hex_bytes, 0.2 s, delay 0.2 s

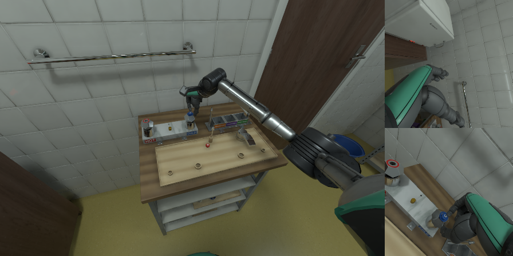R 11 409 542, 0 100 1, -50 -1 87, 14, tips 15 26 124, 15 68 126, 7 43 72, -10 40 66, -21 40 59. L -509 109 -19, 25 -17 95, 86 -41 -30, 96, tips 15 12 123, 21 -106 124, 4 -106 125, -13 -107 122, -28 -104 102. Base. Head -16 38. Camera 549, 2 69 73, 100 -3 0

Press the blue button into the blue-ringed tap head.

800800800800800800D8C800800800800800800800800800800800800800800800800800800800800800000800800800800800800800800800800800800800800800800800800800800
